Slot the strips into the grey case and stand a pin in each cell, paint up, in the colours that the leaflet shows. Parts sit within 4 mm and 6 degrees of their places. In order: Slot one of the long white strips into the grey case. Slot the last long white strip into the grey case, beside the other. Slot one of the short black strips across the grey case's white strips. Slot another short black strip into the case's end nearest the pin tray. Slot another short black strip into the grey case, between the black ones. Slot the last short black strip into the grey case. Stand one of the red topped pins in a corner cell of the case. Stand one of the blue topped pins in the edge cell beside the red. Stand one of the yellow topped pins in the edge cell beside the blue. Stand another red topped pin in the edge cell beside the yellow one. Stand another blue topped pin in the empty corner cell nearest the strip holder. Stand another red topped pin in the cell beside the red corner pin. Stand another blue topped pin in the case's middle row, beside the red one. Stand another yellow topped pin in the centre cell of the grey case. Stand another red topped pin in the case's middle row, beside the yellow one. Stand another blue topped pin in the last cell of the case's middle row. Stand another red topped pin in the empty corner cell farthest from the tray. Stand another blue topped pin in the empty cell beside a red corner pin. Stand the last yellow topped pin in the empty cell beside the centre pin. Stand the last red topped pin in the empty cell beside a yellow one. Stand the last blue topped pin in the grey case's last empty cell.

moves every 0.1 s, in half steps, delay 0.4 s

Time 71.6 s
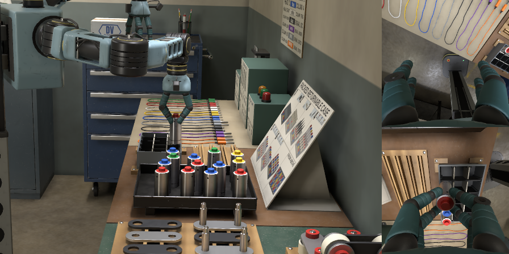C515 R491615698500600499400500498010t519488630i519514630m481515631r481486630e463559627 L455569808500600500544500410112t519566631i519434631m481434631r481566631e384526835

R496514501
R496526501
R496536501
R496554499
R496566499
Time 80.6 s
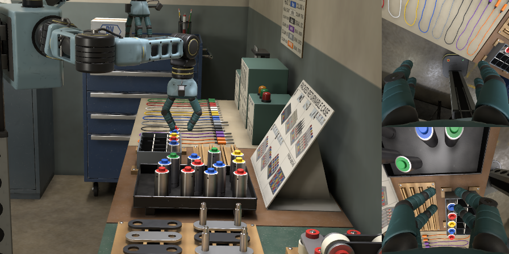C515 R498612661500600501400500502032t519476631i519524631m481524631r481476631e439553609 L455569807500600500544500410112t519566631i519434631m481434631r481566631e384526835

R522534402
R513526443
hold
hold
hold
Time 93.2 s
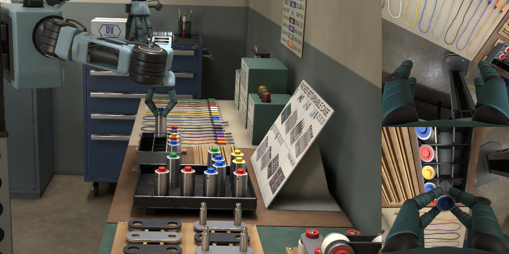C515 R480615719500600499400500498009t520489630i519514630m481515631r481486631e473566644 L455569807500600500544500410112t519566631i519434631m481434631r481566631e384525835

R498504499
R498516499
R498528499
R498536501
R498554501
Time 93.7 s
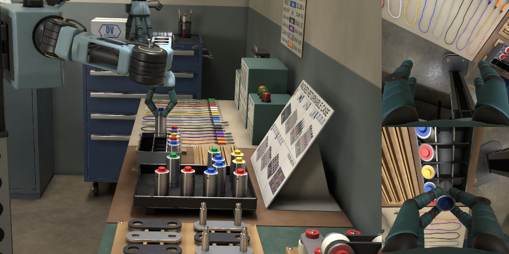C515 R480616719500600500400500498009t520489630i519514630m481515631r481486631e473566644 L455569808500600500544500410112t519566631i519434631m481434631r481566631e384525835

R498566499
R496560499
R496542499
R497520497
R498506499
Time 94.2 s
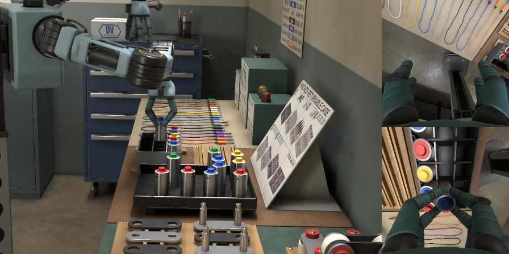C515 R480627720500600499400500498009t520489630i519514630m481515631r481486631e472570644 L455569808500600500544500410112t519566631i519434631m481434631r481566631e384525835

hold
hold
R498500499i500484493
Rt499504498i500490496m500487495r500512495
Rt499495501i500501500m500500499r500499499
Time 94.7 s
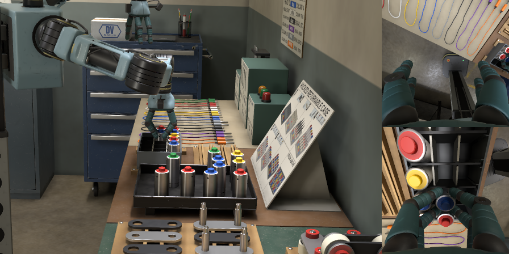C515 R480633719500600500400500498009t520489630i519514630m481515631r481486631e472572644 L455569807500600500544500410112t519566631i519434631m481434631r481566631e384525835

R498496499t499488501i500509501m500508500r500491500
R498476499t499488501i500511501m500510500r500490500
R498448499t499490501i500510501m500509501r500491501
R501410496t500493500i500504500m500504500r500496500
R508386486t500498500m500501500r500499500
R532402455500502500500t500502500
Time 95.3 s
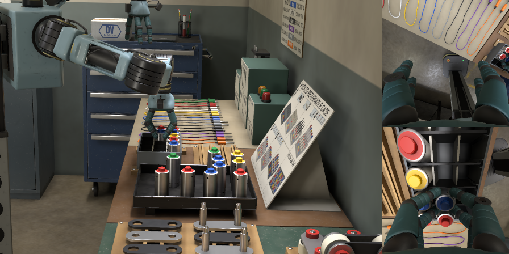C515 R480632719500600500400500498021t519481630i519518631m481519631r481481631e472572644 L454569808500600500544500410112t519566631i519434631m481434631r481566631e384525835

R559440419
R582478393499504502500
R591498381
R592508377500504500500
R592510377498504499500
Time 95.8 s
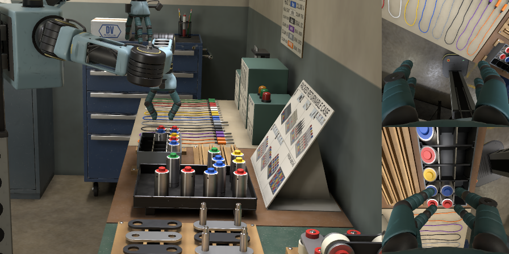C515 R483614715501600500400501499033t518475631i519524631m481525631r481475631e470565638 L454569808500600500544500410112t519566631i519434631m481434631r481566631e384525835

R593510375499506498500
R593512375
R593512375499504498500
R592510377499504498500
R592510377499506498500e507496504
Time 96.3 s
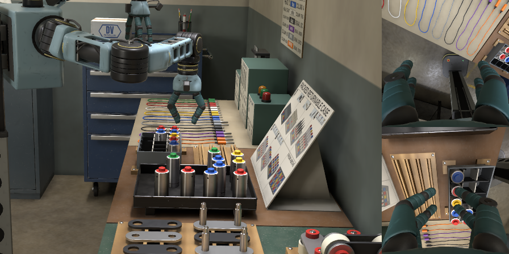C515 R503614689499600501400499502032t518476631i519524631m481525631r481475631e461561624 L455569807500600500544500410112t519566631i519434631m481434631r481566631e384525835

R589510380e513500512
R579508396497504497500e518500518
R560508417
R536504450497502497500
hold
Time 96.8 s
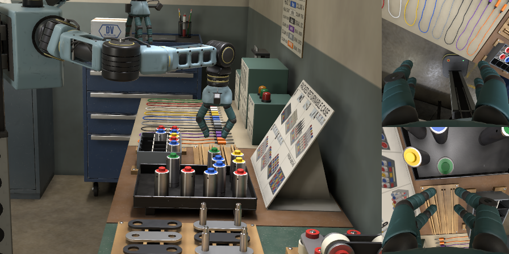C515 R524616662499600501400499505032t518476631i519524631m481525631r481475631e459560623 L455569807500600500544500410112t519566631i519434631m481434631r481566631e384525835

hold
hold
hold
hold
hold
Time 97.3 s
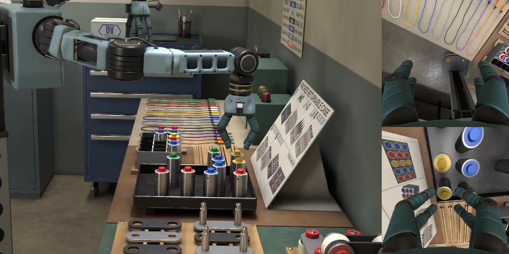C515 R535618648499600501400499507032t518476631i519524631m481525631r481475631e461560625 L455569807500600500544500410112t519566631i519434631m481434631r481566631e384526835

R498524501t500505500i500495500m500495500r500505500
R499548502
R498552501t500505500m500495500
R498538499t500505500i500495500m500495500r500505500
R498520501t500505500m500495500
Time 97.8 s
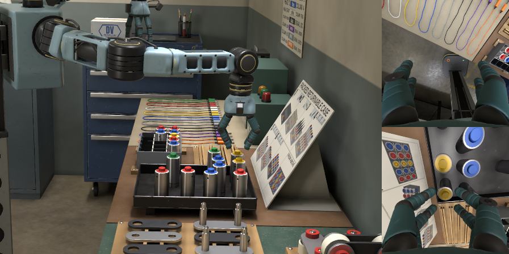C515 R535619648500600500400500507030t518477631i519523631m481524631r481476631e461561625 L455569807500600500544500410112t519566631i519434631m481434631r481566631e384526835

Rt500505500i500495500m500495500r500504500
Rt500503500i500495500m500501500r500504500
Rt500499500i500501500r500505500
Rt500505498i500494498m500492498r500506498
Rt500510496i500486494m500484494r500512495
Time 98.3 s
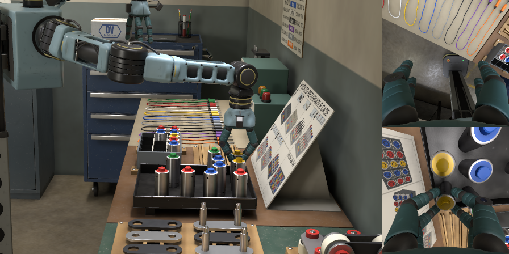C515 R535627648500600500400500507016t518485631i519517631m481517631r481483631e462562626 L455569807500600500544500410112t519566631i519434631m481434631r481566631e384526835

Rt500512495i500482493m500482493r500515493
R498494501t500509497i500487495m500487495r500511495
R498474501
R498446501r500511495
R493404504t499509496i500486494m500485494r500514494
R483370514t499510496i500484493m500483493r500516493
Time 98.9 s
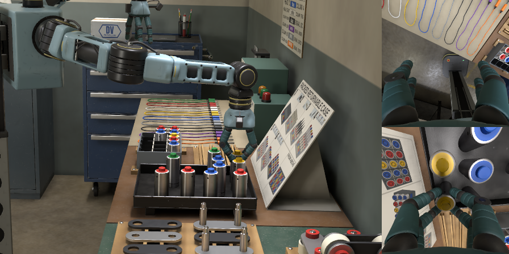C515 R535627648500600500400500507012t519487630i519515631m481515631r481486631e462563626 L455569807500600500544500410112t519566631i519434631m481434631r481566631e384526835

R463364535500498500500t499511495i500482492m500481492r500517492
R443380560
R421416583499496502500
R408448600499496502500
R399470608499496502500
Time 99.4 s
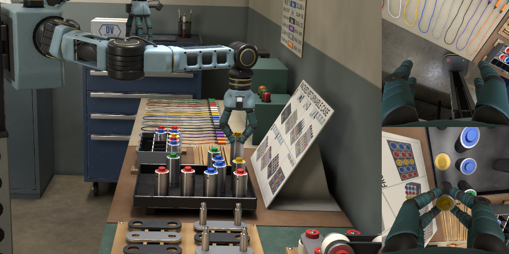C515 R533608650500600500400500507010t519488630i519514630m481514631r481486630e460558624 L455569807500600500544500410112t519566631i519434631m481434631r481566631e384526835

R394484611501496502500
R394488613501494502500
R394490613
R394490613501494502500
R394490613e535500535
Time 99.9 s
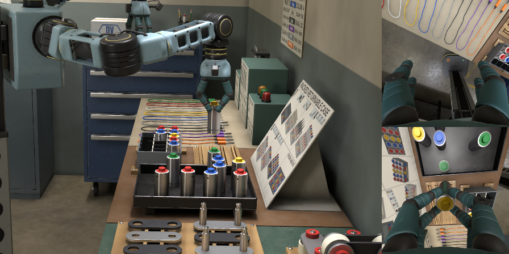C515 R514597671501600499400501504010t519488630i519514630m481514631r481486630e458557621 L455569807499600500544500410112t519566631i519434631m481434631r481566631e384526835

R394496613501494502500
R398510607
R416546586501496502500
R438580561
R465594534
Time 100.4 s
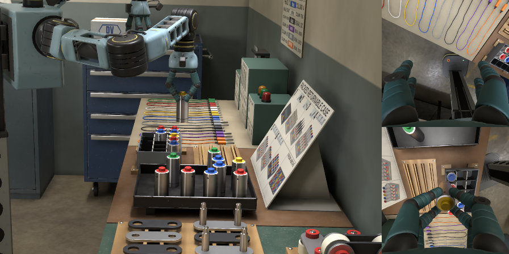C515 R492596696501600499400501500010t519488630i519514630m481514631r481486630e463557627 L455569807500600500544500410112t519566631i519434631m481434631r481566631e384525835

R481584515
R493552504
R496522501
hold
hold
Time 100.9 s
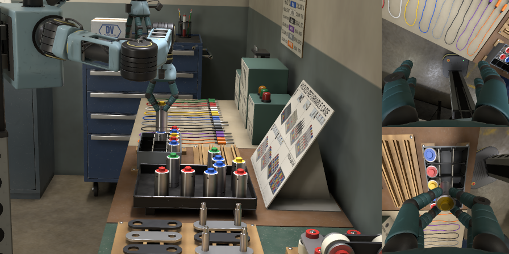C515 R480612709500600499400500499009t519488630i519514630m481514631r481486630e468563634 L455569808500600500544500410112t519566631i519434631m481434631r481566631e384525835

hold
R496506499
R496518499
R496530499
R496536499
R498554499
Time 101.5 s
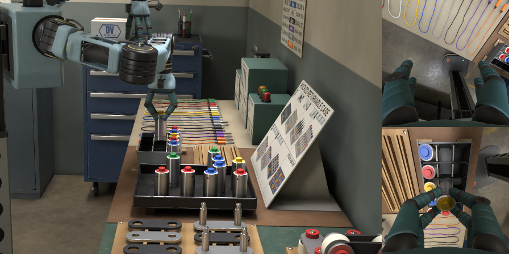C515 R480615709500600500400500499009t519488630i519514630m481514631r481486630e468564634 L455569808500600500544500410112t519566631i519434631m481434631r481566631e384525835

R496566499
R496560499
R496542501
R498520501
hold
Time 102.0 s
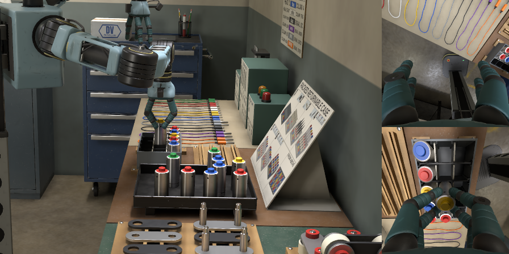C515 R480625709499600500400499499009t519488630i519514630m481514631r481486630e467568634 L455569807500600500544500410112t519566631i519434631m481434631r481566631e384525835

hold
hold
hold
R498502499t499508496i500485493m500484493r500515493
Rt499500499i500495497m500494497r500505497e504492501
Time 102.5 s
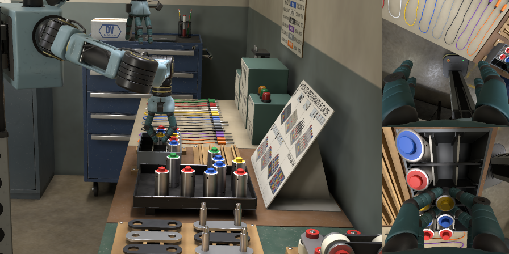C515 R480633709499600500400499499009t519488630i519514630m481514631r481486630e467570634 L455569807500600500544500410112t519566631i519434631m481434631r481566631e384525835

Rt499491501i500506500m500505500r500494500
R498498499t499489501i500510501m500510501r500491501
R498478499t499489501i500511501m500510501r500491501
R498452499t500491501r500492501
R499412496t500494501i500503501m500503500r500494501
R499388483t500498500r500499500
R502402444t500502500i500499500r500501500
